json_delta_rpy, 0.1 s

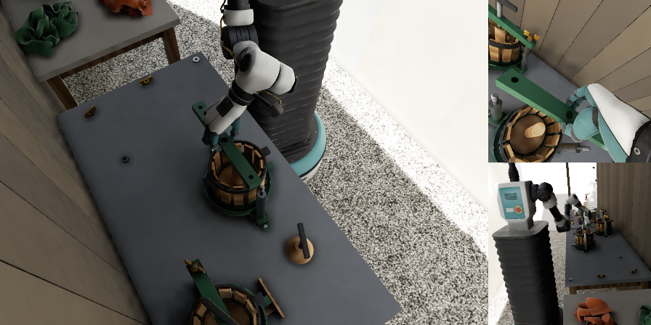R 469 -399 278, 1 -2 -100, 18 -98 2, 28, tips 15 26 124, 24 69 125, 6 69 125, -10 43 56, -22 42 51. Base. Camera 976 -535 1104, -45 17 -87, 36 93 -1

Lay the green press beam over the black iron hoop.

{"arm": {"position": {"x": 3.3, "y": 7.1, "z": -1.0}, "grip": 0.14}}
